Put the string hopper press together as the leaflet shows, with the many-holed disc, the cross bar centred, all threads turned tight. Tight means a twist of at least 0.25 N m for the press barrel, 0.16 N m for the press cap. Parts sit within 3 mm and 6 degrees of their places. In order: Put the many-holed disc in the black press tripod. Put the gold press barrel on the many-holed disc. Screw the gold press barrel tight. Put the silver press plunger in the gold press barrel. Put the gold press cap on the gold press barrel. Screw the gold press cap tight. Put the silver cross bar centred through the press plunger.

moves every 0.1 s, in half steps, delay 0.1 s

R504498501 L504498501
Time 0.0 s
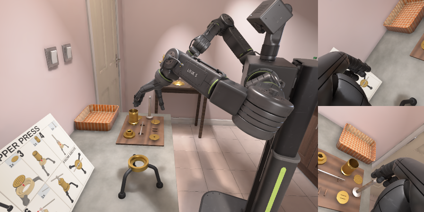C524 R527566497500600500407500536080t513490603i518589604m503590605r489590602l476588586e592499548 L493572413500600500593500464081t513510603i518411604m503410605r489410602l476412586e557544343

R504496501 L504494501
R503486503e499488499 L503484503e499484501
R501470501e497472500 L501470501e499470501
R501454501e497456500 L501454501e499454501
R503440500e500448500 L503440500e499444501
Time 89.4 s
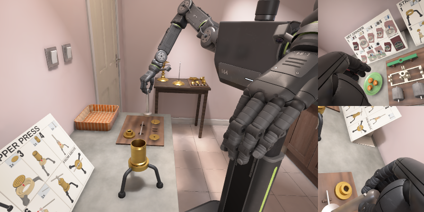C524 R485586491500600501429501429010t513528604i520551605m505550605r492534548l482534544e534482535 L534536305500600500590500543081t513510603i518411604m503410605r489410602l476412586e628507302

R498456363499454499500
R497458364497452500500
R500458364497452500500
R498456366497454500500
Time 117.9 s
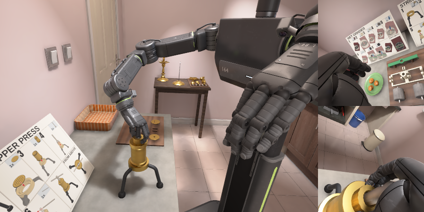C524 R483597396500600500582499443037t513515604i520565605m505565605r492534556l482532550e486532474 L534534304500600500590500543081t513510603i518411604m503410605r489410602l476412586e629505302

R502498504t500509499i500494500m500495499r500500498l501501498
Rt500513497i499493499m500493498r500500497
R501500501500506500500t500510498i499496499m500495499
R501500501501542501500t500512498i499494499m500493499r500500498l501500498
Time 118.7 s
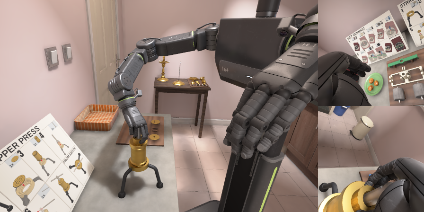C524 R484597397499600502558502419032t513517605i520562605m506563605r492534551l483533547e486529481 L534534304500600500590500543081t513510603i518411604m503410605r489410602l476412586e629505302

R506500500496614499500m500493498r500500498e507496539
R506500500496610499500t501513497r500500498l500500498e517540537
R503500500497618500500
R500500500497630503500t503511498i500495499m500494499
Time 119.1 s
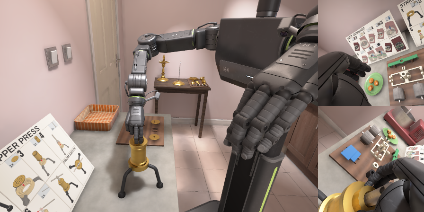C524 R484598396500600502495502400032t511518604i520562605m506563605r492533549l482533544e487527489 L534534304500600500590500543081t513510603i518411604m503410605r489410602l476412586e628505302

R499498499496642504500t502504500i500498500m500497500l500500501
R499498499496640504500t501499500i500501500m500499500r500500501e512568443
R497498500496604504500t500498500m500501500
R499498501499554504500t500498500i499502500m500502500
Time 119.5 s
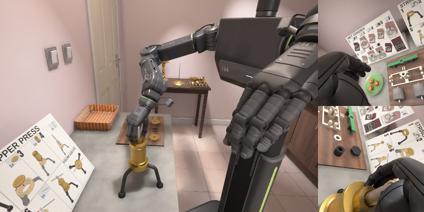C524 R484597396501600501422501438034t511516604i520562605m506564605r492533549l482533545e491542484 L534534304500600500590500543081t513510603i518411604m503410605r489410602l476412586e629505302

R499500504500482503500t500498500i500503500m500502500e496486507
R502500504501422501500t501495500i500505500m500505500r500500501
R502500507501380499500t501495500m500503500r500500503l500500503
R503498508501364499500i500503500r500500503e485424537
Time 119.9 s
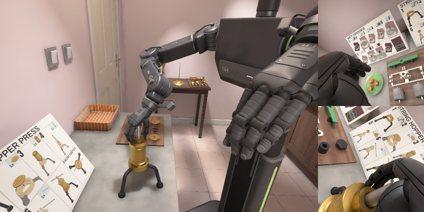C524 R484598395500600501424500436040t511514604i520565605m506567605r492533550l482533545e490540485 L534534304500600500590500543081t513510603i518411604m503410605r489410602l476412586e628505302

R500496506499368499500l500499502e481418512
R497494503496380499500r500500502l501499502
R493494502496388499500l500500501
R492494500497388500500r500500502l500500502
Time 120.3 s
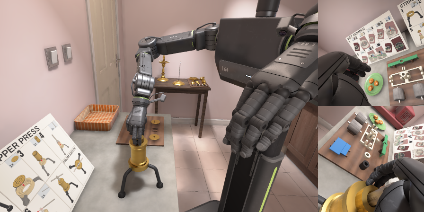C524 R485598397500600503489503401046t512510604i520568605m506569605r492533553l482532548e488528489 L534534305500600500590500543081t513510603i518411604m503410605r489410602l476412586e629505302

R496494502496384499500t501503500i500498500m499498500r500500502
R500494500496374496500t501505500i500495500m499495500
R504494501496370496500e496532415
R504496501498400496500t500505500i500495500m500495500
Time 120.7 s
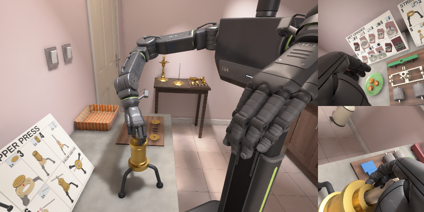C524 R483598397499600502560502420040t513513605i520565605m505566605r492533555l482532550e486530479 L534534304500600500590500543081t513510603i518411604m503410605r489410602l476412586e629505302

R504496501497448497500t500504500i500501500m501500500
R501498501500520500500t500504500
R503500503500580500500i500498500m500498499
R502500504501614501500t500509498i499494499m500494498r500501498l500501498e502472569
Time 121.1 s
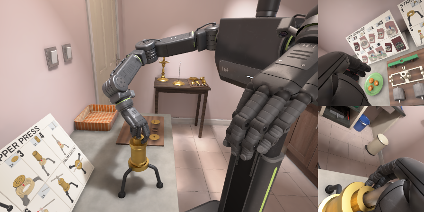C524 R484598396499600501577501436037t513515605i520565605m506565605r492533555l482532550e486531478 L534534304500600500590500543081t513510603i518411604m503410605r489410602l476412586e629505302

R503498503499622501500t501513497i499492499m499492498r500500497l501500498
R504498501497618500500l501501498
R506498500496612499500t502512498i499492499m500492499r500500498l501501498e506490538
R506496500496608499500r500500498l500500498e516538536
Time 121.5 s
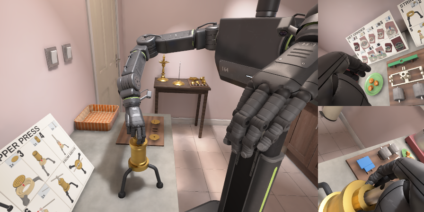C524 R484598397499600503519503402033t512518604i520563605m505563605r492533553l483533548e486524486 L534534304500600500590500543081t513510603i518411604m503410605r489410602l476412586e629505302

R506498500496616499500r500500498l500500498
R503498500496628502500t504511498i500495499m500494498
R500496500496640504500t502504500i500498500m500497500
R499496499496642504500t501499500i499500500m499500500r500500501l500500501e512568443
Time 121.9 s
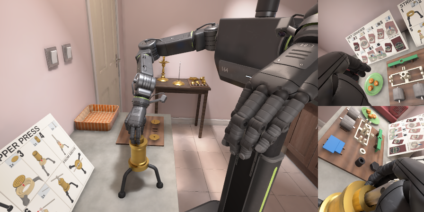C524 R484598396501600503463503407033t510517604i520562605m505563605r492533551l482533546e489533490 L533534304500600500590500543081t513510603i518411604m503410605r489410602l476412586e629505302

R500496497496610504500t500498500i499501500m500501500
R500496500496560504500t500498500i500501500m500501500
R501498501499488504500t500498500i500502500m500502500e496488504
R502498504501426501500t501496500i500505500m500504500
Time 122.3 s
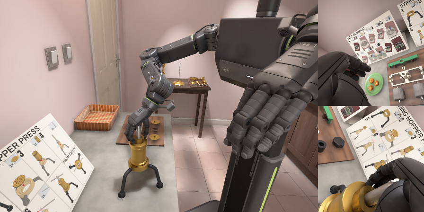C524 R484598396500600500414500449037t510514604i520564605m505565605r492533551l482533546e491542483 L534534304500600500590500543081t513510603i518411604m503410605r489410602l476412586e628505302

R502498507501384499500t502495500i500504500r500500502l500500501
R502498507500366497500e485422537
R500496506497368497500t501498500l500500502
R497494503496380499500t501500500r499500502
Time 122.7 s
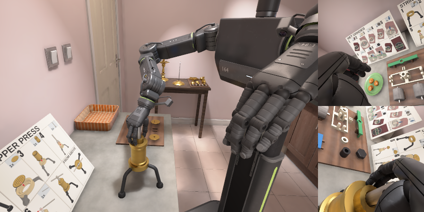C524 R485598396500600503452503412045t512510604i520568605m505568605r492533553l482533547e489534489 L534534305500600500590500543081t513510603i518411604m503410605r489410602l476412586e628505302

R493494502494390500500
R494494500496392499500l500500501
R497494500496388499500t500502500i500499500m500499500l500499502
R501494501497378497500t500505500i500495500m500495500
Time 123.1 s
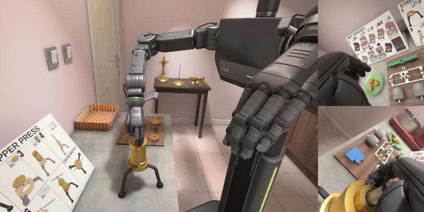C524 R484598397499600503525503403045t512510604i520568605m505569605r491533555l482533549e486526485 L534534304500600500590500543081t513510603i518411604m503410605r489410602l476412586e629505302

R501494501497368497500t500505500r500500501
R503496500496392496500t500505500i500495500m500495500e498524422
R503496500497434497500t500504500i500501500m500500499
Rt501500500i500499500m500499500
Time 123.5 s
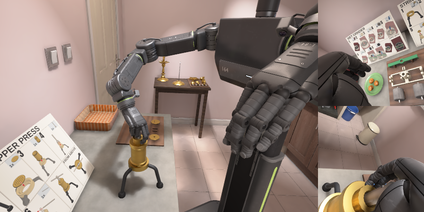C524 R484598397500600500580500440036t513515604i520563605m505564606r491533556l482532550e486531474 L534534304500600500590500543081t513510603i518411604m503410605r489410602l476412586e629505302

Rt500505499i500498499m500497499r500501499l501501499
Rt500511498i500494499m500494499r500500498l501500498
Rt500513497i499494499m500494498r500500497
Rt500509499i500497500m500496499l501500498
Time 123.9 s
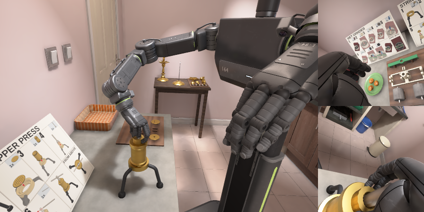C524 R484598397500600500584500446033t514516604i520561605m505563605r492533554l482533549e486531473 L534534304500600500590500543081t513510603i518411604m503410605r489410602l476412586e629505302

R501498501500502500500t500509499i499496500m500495499r500500498l501500498
R501500501500534500500r500500498l501500498
R501500501500578500500t499510498r500500498l500500498
R501500501501610501500t500511498r500500498l500500498e502476569
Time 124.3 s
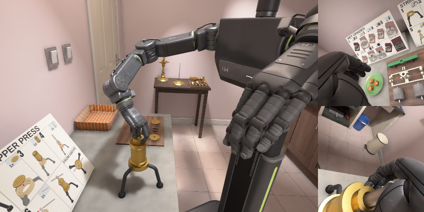C524 R484598396500600500578501438033t514516604i520561605m505562605r492533552l483533547e486531474 L534534304500600500590500543081t513510603i518411604m503410605r489410602l476412586e629505302

R500500503500622500500i500495499r500500498l500500498
R501500501497620500500t501512498m500494499r500500498
R503500500496612499500t501513498i499494499r500501498l500501498e503478535
R504500501496606499500t501512498e511520535
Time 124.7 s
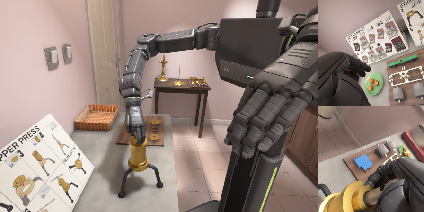C524 R484598396499600502513502401032t513517604i520562605m505563605r492533549l482533544e486524486 L534534304500600500590500543081t513510603i518411604m503410605r489410602l476412586e628505302

R503500500497612500500m500493498
R500500500499626501500r500501499
R497498500497638503500t501505499i500497499m500496499
R497498500497644506500t500499500i501500500m500499500r500499500
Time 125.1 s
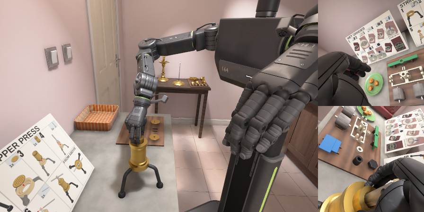C524 R484598396502600502457503410032t512517604i520561605m505563605r492534548l482534544e488531489 L534534304500600500590500543081t513510603i518411604m503410605r489410602l476412586e628505302

R497498500497616506500t500498500i500501500m500501500r500499501e506552443
R499498501499572504500t500498500i499502500m500502500
R500498503500504503500t500498500i499503500m500502500
R502498504501436501500t501497500i500504500m500503500e494468533
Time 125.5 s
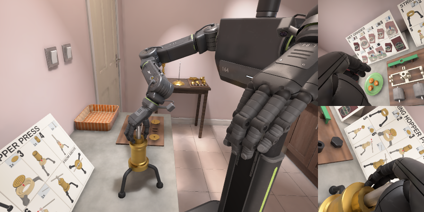C524 R484598395500600500414500448037t512514604i520563605m505565605r492533549l482534544e490541482 L534534304500600500590500543081t513510603i518411604m503410605r489410602l476412586e628505302

R502500507500390500500t501495500i500505500m500503500r500500503l500500501
R502498507500366497500t501496500m500503500l500499504
R502498507499366499500r500499503e482414519
R499494504496378499500r500500502
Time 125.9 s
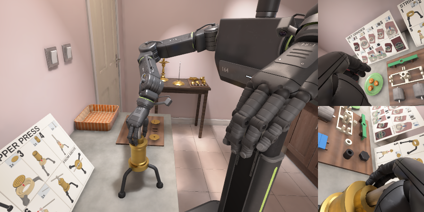C524 R485598396501600503457503410045t513510604i520568605m505568605r492533551l482533546e489534488 L534534305500600500590500543081t513510603i518411604m503410605r489410602l476412586e628505302

R493494502496388499500r500500502
R492494500497392500500l500500501
R494494500496388499500r500500502l500500501
R500494500497378497500t500505500i500495500m500495500r500501502l500500502
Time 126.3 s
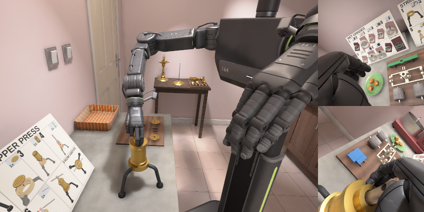C524 R483598397499600503530503405046t513510604i520568605m505569605r492533554l482533548e486525485 L534534304500600500590500543081t513510603i518411604m503410605r489410602l476412586e629505302

R501494501496370496500
R504494501496386496500t500505500i500495500m500495500
R504496501496426496500t500504500i500500501m499500500
R504498501499492499500t500504500i500501500m500501500e498498487
